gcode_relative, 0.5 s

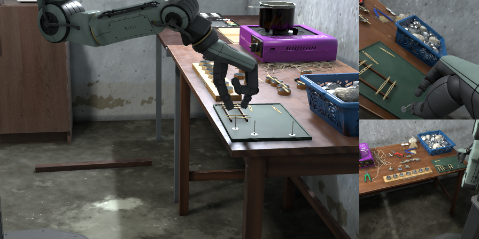R 541 -275 73, 8 -1 -100, 99 -9 8, 5, tips 19 39 149, 21 73 150, 8 53 89, -13 48 80. Camera 128 -1586 480, 19 93 -31, 98 -20 1

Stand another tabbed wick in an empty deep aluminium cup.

G91 G1 X-0.4 Y0.1 Z-24.3 A0.0 B0.0 C0.0 S5.4
